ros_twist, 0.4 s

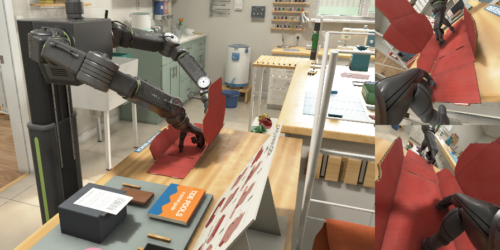R 529 -36 14, 1 1 -100, 62 78 1, 70, tips 12 -3 104, 19 79 105, 4 80 104, -8 33 55, -18 33 49. L 532 242 0, 8 -11 -99, -56 82 -14, 30, tips 12 -10 91, 13 -69 91, 5 -36 63, -8 -34 55, -18 -33 50. Base. Camera 879 -1169 535, -29 89 -34, 95 31 2

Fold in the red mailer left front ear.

right_twist: {linear: {x: 0.000, y: 0.000, z: 0.000}, angular: {x: 0.00, y: 0.00, z: 0.00}}
right_gripper: {position: 0.068}
right_thumb: {thumb_x: 0.000, thumb_y: 0.000, thumb_z: 0.000}
right_index: {index_x: 0.000, index_y: 0.000, index_z: 0.000}
right_middle: {middle_x: 0.000, middle_y: 0.000, middle_z: 0.000}
right_ring: {ring_x: 0.000, ring_y: 0.000, ring_z: 0.000}
right_little: {little_x: 0.000, little_y: 0.000, little_z: 0.000}
left_twist: {linear: {x: 0.001, y: -0.017, z: -0.002}, angular: {x: 0.00, y: 0.00, z: 0.00}}
left_gripper: {position: 0.029}
left_thumb: {thumb_x: 0.000, thumb_y: 0.000, thumb_z: 0.000}
left_index: {index_x: 0.000, index_y: 0.000, index_z: 0.000}
left_middle: {middle_x: 0.000, middle_y: 0.000, middle_z: 0.000}
left_ring: {ring_x: 0.000, ring_y: 0.000, ring_z: 0.000}
left_little: {little_x: 0.000, little_y: 0.000, little_z: 0.000}
cmd_vel: {linear: {x: 0.000, y: 0.000}, angular: {z: 0.000}}
